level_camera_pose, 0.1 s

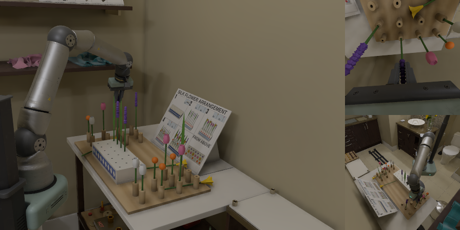R -249 459 1620, -19 93 32, -86 0 -50, 13. Camera 670, 1 31 95, 100 -4 0
R438615655481593532414500450013

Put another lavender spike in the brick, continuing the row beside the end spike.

R438614655481593532413500450011
